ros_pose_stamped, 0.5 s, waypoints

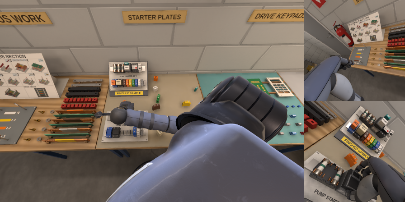R 443 -166 69, 0 -2 -100, 73 -68 1, 30, tips 15 17 124, 15 78 125, 7 45 63, -10 43 56, -22 41 51. L 494 359 431, 0 0 -100, -100 0 0, 96, tips 15 12 123, 21 -106 124, 4 -106 125, -13 -107 122, -28 -104 102. Base. Head -44 57. Camera 99 -48 728, 39 -37 -84, -69 -72 0
right_pose: {position: {x: 0.4430, y: -0.1661, z: 0.0692}, orientation: {x: 0.918, y: 0.398, z: -0.001, w: 0.008}}
right_gripper: {position: 0.0296}
right_thumb: {thumb_x: 0.0148, thumb_y: 0.0171, thumb_z: 0.1244}
right_index: {index_x: 0.0147, index_y: 0.0782, index_z: 0.1254}
right_middle: {middle_x: 0.0067, middle_y: 0.0454, middle_z: 0.0628}
right_ring: {ring_x: -0.0098, ring_y: 0.0426, ring_z: 0.0560}
right_little: {little_x: -0.0218, little_y: 0.0415, little_z: 0.0513}
left_pose: {position: {x: 0.4938, y: 0.3590, z: 0.4307}, orientation: {x: 0.707, y: -0.707, z: 0.000, w: 0.001}}
left_gripper: {position: 0.0960}
left_thumb: {thumb_x: 0.0150, thumb_y: 0.0120, thumb_z: 0.1231}
left_index: {index_x: 0.0211, index_y: -0.1056, index_z: 0.1242}
left_middle: {middle_x: 0.0040, middle_y: -0.1062, middle_z: 0.1253}
left_ring: {ring_x: -0.0126, ring_y: -0.1069, ring_z: 0.1215}
left_little: {little_x: -0.0281, little_y: -0.1044, little_z: 0.1022}
base: {forward: 0.0000, left: 0.0000, turn_left: 0.000}
head: {pan: -0.768, tilt: 1.003}

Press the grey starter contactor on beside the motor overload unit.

right_pose: {position: {x: 0.4411, y: -0.1667, z: 0.0553}, orientation: {x: 0.917, y: 0.398, z: -0.003, w: 0.008}}
right_gripper: {position: 0.0141}
right_thumb: {thumb_x: 0.0188, thumb_y: 0.0532, thumb_z: 0.1134}
right_index: {index_x: 0.0193, index_y: 0.0436, index_z: 0.1148}
right_middle: {middle_x: 0.0067, middle_y: 0.0454, middle_z: 0.0634}
right_ring: {ring_x: -0.0099, ring_y: 0.0428, ring_z: 0.0557}
right_little: {little_x: -0.0215, little_y: 0.0415, little_z: 0.0514}
left_pose: {position: {x: 0.4944, y: 0.3588, z: 0.4308}, orientation: {x: 0.707, y: -0.707, z: 0.000, w: 0.001}}
